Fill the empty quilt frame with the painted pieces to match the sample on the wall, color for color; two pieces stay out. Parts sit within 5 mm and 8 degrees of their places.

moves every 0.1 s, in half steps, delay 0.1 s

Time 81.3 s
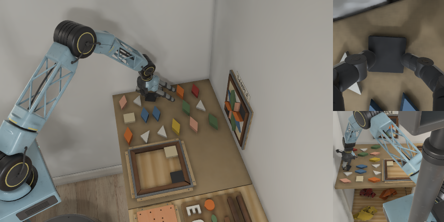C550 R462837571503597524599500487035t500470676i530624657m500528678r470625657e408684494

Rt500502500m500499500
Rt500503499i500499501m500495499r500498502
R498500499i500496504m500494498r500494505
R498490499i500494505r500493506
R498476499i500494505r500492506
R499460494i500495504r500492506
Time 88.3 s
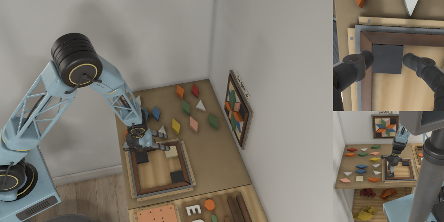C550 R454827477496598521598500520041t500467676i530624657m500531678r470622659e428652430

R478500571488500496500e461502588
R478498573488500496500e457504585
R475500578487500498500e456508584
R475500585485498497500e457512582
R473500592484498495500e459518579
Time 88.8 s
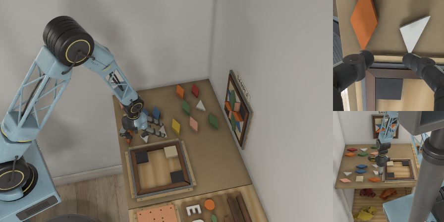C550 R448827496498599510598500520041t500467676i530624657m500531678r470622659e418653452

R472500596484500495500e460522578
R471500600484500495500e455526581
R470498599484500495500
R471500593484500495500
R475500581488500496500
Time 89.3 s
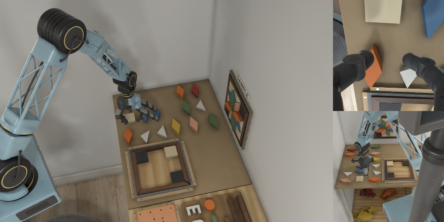C550 R440827521501600495598500520041t500467676i530624657m500531678r470622659e407659473

R482500561490500497500
R488502541
R495508521
R498510506498500499500
hold
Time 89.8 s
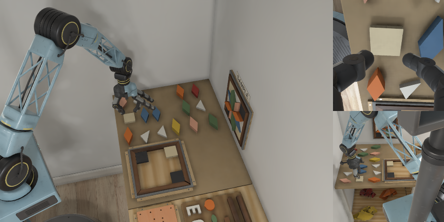C550 R436828536503599487598500520041t500467676i530624657m500531678r470622659e400666485

hold
hold
hold
hold
R498508499
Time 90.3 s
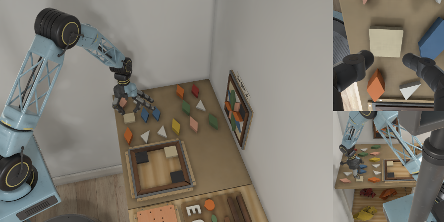C550 R436828536503599486598500520041t500467676i530624657m500531678r470622659e400666486

R498516499
R498524499
R499526502
R498524499
R498520499502498501500
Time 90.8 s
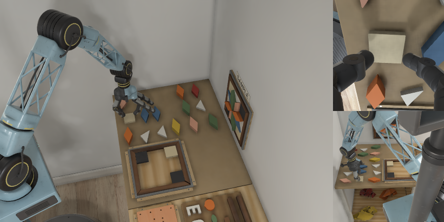C550 R435834536503599486598500520041t500467676i530624657m500531678r470622659e400669488

R500514500
R500510500
hold
hold
hold
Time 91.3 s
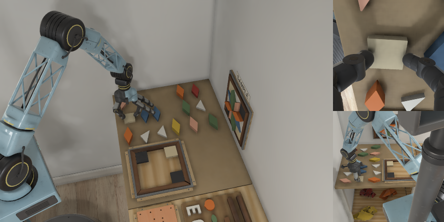C550 R435837536502599487598500521041t500467676i530624657m500531678r470622659e402671489

Rt500503500m500497500r500502498
Rt500505500m500495500
Rt500505500
Rt500505500m500495500
Rt500505500m500495500
Rt500501500m500498500
Rt500503499i500495504m500495498r500500499
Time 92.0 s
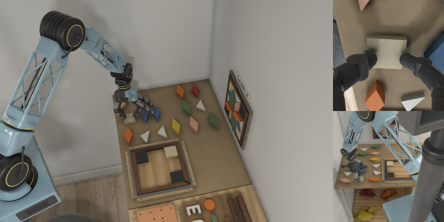C550 R435836536503599487598500521032t500471676i530624657m500527679r470621660e402671489

Ri500493506r500498502
Ri500493506r500497502
Ri500493505r500498501
Ri500492506r500499501
Ri500493505
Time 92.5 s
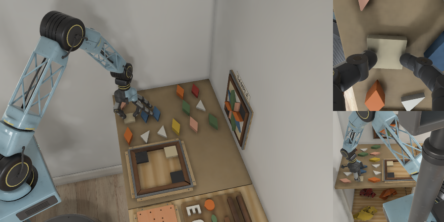C550 R435837536502599487598500521032t500471676i530615664m500527678r470613667e402671489

hold
R500494500i500496502
R500482500
R502468497
R503456490
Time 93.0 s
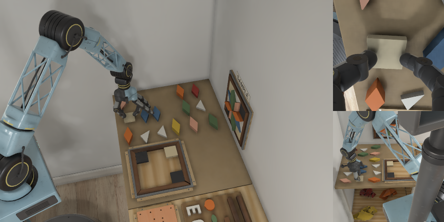C550 R435834536503599487598500521032t500471676i530608669m500527678r470616665e401670488

R506458475
R513474455
R520490433
R524496413
R528498401
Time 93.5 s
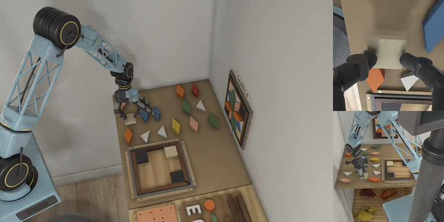C550 R438827524503599487598500521032t500471676i530608669m500527678r470616665e401662481

R528498397e525476452
R528500397e525478452
R528500397e524480453
R527500398e523482455
R528500397e524482453
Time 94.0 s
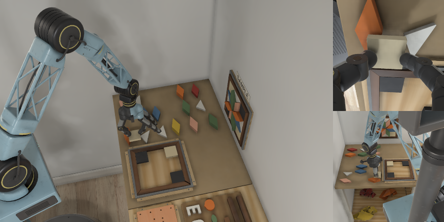C550 R446827497503599487598500521032t500471676i530608669m500527678r470616665e407656468

R528500397e524484453
R528500397e524486453
R529500400e524488451
R529498400498502499500e525488449
R528498397e525490449
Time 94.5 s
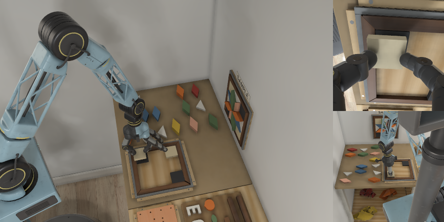C550 R454827470503599487598500521032t500471676i530608669m500527678r470616665e414652455

R528500397
R527500403
R525500409
R520500425
R515504446
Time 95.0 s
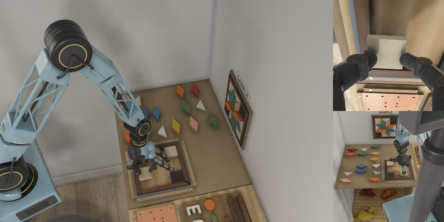C550 R461827444503599487598500520032t500471676i530608669m500527678r470616665e421650441

R510510470
R504518488
R500518497
hold
hold
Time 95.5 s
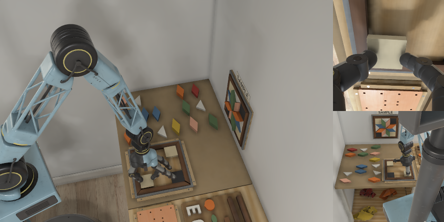C550 R463831439503599486598500520032t500471676i530608669m500527678r470616665e425652438

hold
R502502501
R502506501
R502506501
hold
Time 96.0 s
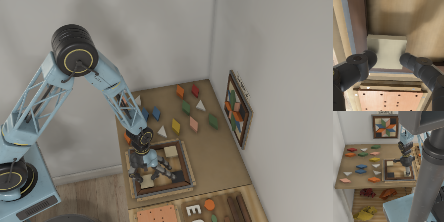C550 R463831439503599486598500520032t500471676i530608669m500527678r470616665e425653439

R499502502
R499504502
R500508500
R500508500
R498506499
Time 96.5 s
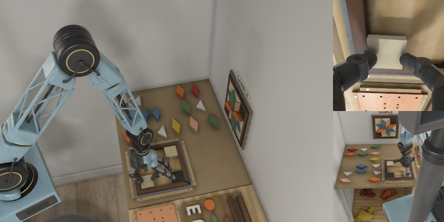C550 R463833439503599486598500520032t500471676i530608669m500527678r470616665e426654440

R498506499
R498506496
R498506496
R498504499
hold
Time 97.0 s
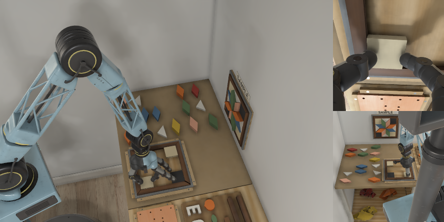C550 R462834438503599486598500520032t500471676i530608669m500527678r470616665e427655440

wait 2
Ri500502499m500495499
Rt500500499i500508495m500499499r500504497
Rt500497500i500514490m500503500r500505496
Rt500495500i500514489m500504500r500508493
Ri500509493r500505496
Rt500494500r500505496
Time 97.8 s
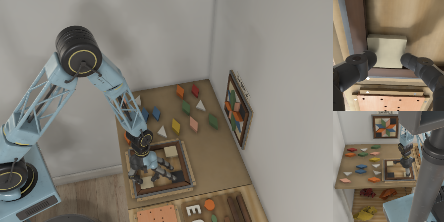C550 R462834439503599486598500520035t500471676i530620660m500529678r470620661e427655441

R498500499i500502499
hold
Rr500502498
Rt500498501
Rt500499501
Rr500503497
R500494500
R500484500t500501500
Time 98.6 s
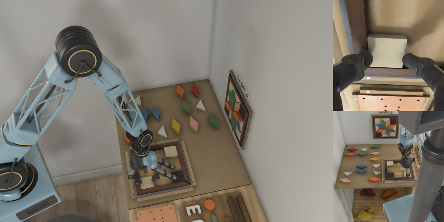C550 R462834438503599486598500520043t500465676i530625657m500531678r470623659e427655440

R499472504
R497466510t500502500
R499470529500504500500
R496484549500508500500
R497496572500512500500
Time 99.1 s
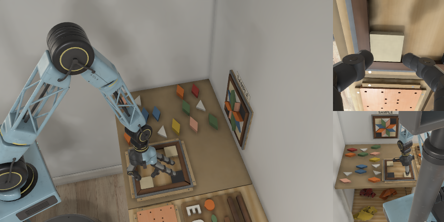C550 R462828441503599486598499519041t500466676i530625657m500531678r470622659e422650439

R495500588500514500500
R493500597500514500500
R493500601500514500500
R493500601500514500500e490516545
R494500600500514500500e489518542
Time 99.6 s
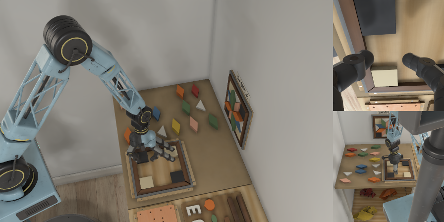C550 R460827464501599486600499507041t500467676i530625657m500531678r470622659e418653452

R492500598502514501500e488518543
R491500600502514501500e487520548
R494500597500514500500e487520545
R495500591500514500500e488522543
R495500578503512500500
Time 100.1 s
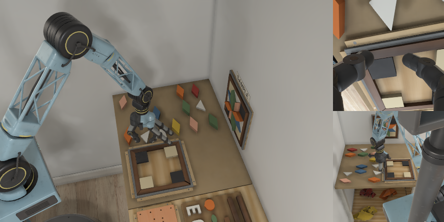C550 R458827491499599486600500493041t500467676i530625657m500531678r470622659e414658464

R496500559503508500500
R497504535500506500500
R499510514
R499510504
hold
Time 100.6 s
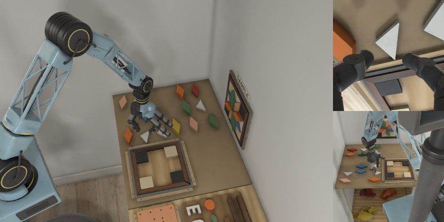C550 R457828504498599485599500486041t500467676i530625657m500531678r470622659e413662471

hold
hold
R500508500t500504500m500497500r500502498
R500516500t500506500m500495500
R500524500t500506500
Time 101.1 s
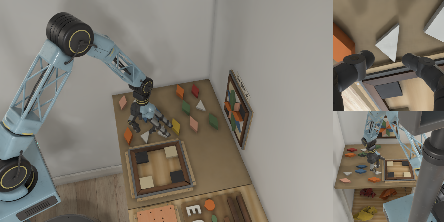C550 R457830504498599486599500486038t500468676i530625657m500529678r470622660e413663471

R500524500t500506500m500495500r500503497
R500524500501498498500t500502500m500498500
R500520500t500504499i500497502m500495499r500501499
R500516500t500501500i500499500m500498500r500504497
R500510500t500503499i500499501m500497499r500503497
